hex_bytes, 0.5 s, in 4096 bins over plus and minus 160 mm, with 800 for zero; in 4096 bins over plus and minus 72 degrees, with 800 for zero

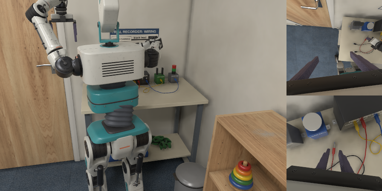R -175 639 1658, 7 97 25, 96 0 -26, 36. L -512 280 1497, 0 100 0, 90 0 43, 128. Base. Camera 701, 1 41 91, 100 -2 0

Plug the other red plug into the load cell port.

77E7FDA0C800800800B8E800800800800800800000800800800
